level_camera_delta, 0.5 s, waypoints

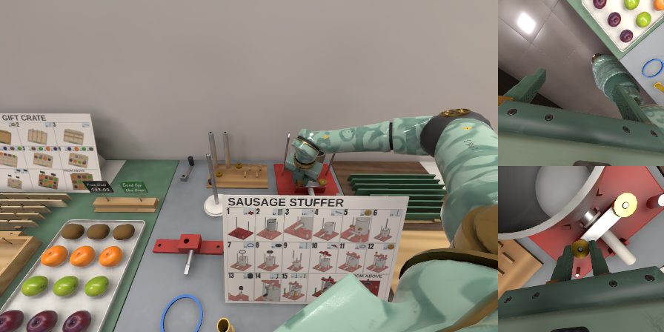R 189 552 493, 10 98 18, 84 1 -54, 27. L -511 284 -79, 0 100 1, 87 0 49, 110. Base. Camera 626, 0 69 72, 100 0 0

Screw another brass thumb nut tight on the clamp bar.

R501501500505537508516 L500500500 B500500500
